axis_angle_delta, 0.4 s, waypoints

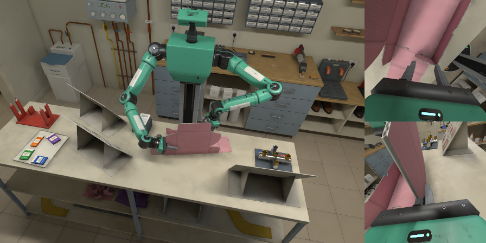R 620 -4 80, -22 91 -34, 97 23 -1, 3. L 451 198 116, 0 -16 -99, -88 -47 7, 51. Base. Camera 1627 156 1308, -71 -9 -70, -16 99 4

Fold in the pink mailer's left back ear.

right position: -0.1 0.0 -0.6; rotation: -0.96 0.25 -0.11 0.6; gripper: 0.0
left position: 1.4 5.6 -0.1; rotation: -0.53 0.07 0.84 33.3; gripper: 0.0
base: 0.0 0.0 0.0
